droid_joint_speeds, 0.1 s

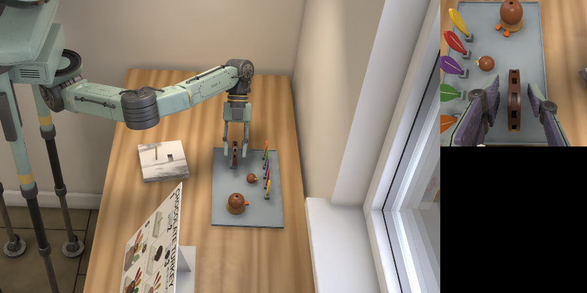R joints 45 110 -96 94 86 -108 134, 762 -115 74, 0 -57 -82, -100 0 0, 40. Torso joints 609. Base. Camera 669 -1458 1377, 2 72 -69, 100 1 5

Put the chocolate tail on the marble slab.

[0.03, 0.00, 0.01, 0.05, -0.03, 0.03, -0.06, 0.94, 0.000, 0.000, 0.000, 0.00]
